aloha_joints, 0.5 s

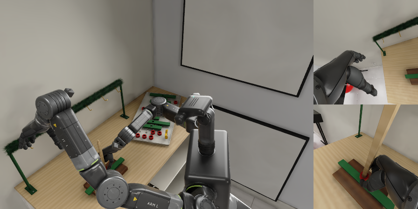R joints 92 36 -87 110 53 -63 91, 535 -25 85, 1 42 -91, 100 -3 0, 13, tips 15 28 124, 15 68 125, 7 45 63, -10 43 56, -22 42 51. L joints 125 15 -47 43 53 -110 18, 595 203 479, 0 0 -100, -100 0 0, 96, tips 15 12 123, 21 -106 124, 4 -106 125, -13 -107 122, -28 -104 102. Torso joints 215. Base. Camera 90 654 1031, 18 -79 -58, -98 -21 -2
[2.187, 0.260, -0.821, 0.751, 0.920, -1.917, 0.319, 1.00, 0.015, 0.012, 0.123, 0.021, -0.106, 0.124, 0.004, -0.106, 0.125, -0.013, -0.107, 0.122, -0.028, -0.104, 0.102, 1.606, 0.634, -1.511, 1.915, 0.918, -1.096, 1.592, 0.13, 0.015, 0.028, 0.124, 0.015, 0.068, 0.125, 0.007, 0.045, 0.063, -0.010, 0.043, 0.056, -0.022, 0.042, 0.051, 0.215, 0.000, 0.000, 0.000]

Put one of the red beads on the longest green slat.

[2.191, 0.257, -0.822, 0.745, 0.919, -1.917, 0.316, 1.00, 0.015, 0.012, 0.123, 0.021, -0.106, 0.124, 0.004, -0.106, 0.125, -0.013, -0.107, 0.122, -0.028, -0.104, 0.102, 1.541, 0.634, -1.537, 1.907, 0.833, -1.055, 1.618, 0.15, 0.016, 0.027, 0.124, 0.015, 0.069, 0.125, 0.007, 0.044, 0.063, -0.011, 0.043, 0.056, -0.022, 0.042, 0.050, 0.214, 0.000, 0.000, 0.000]
